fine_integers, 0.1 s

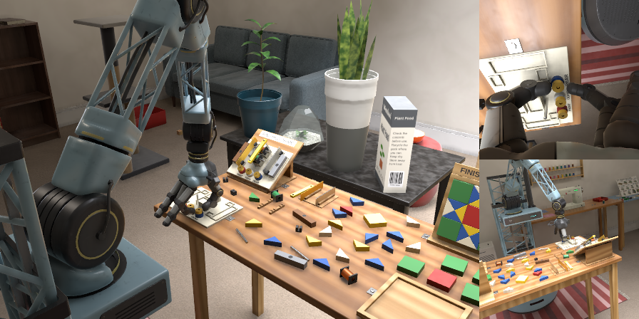R 544 250 27, -6 1 -100, -98 18 7, 26, tips 0 -26 158, 30 125 157, 0 23 160, -30 123 159. Base. Camera -212 -713 754, 64 65 -41, 71 -71 -2
54448,24952,2712,19900,-23773,-793,2568,0,-2556,15771,3034,12477,15672,0,2342,15995,-3034,12307,15852,0,0,0

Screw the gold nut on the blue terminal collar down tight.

54433,25054,2421,20666,-22603,-1393,2646,0,-2609,15776,3034,12480,15668,0,2374,15988,-3034,12488,15680,-1,0,3
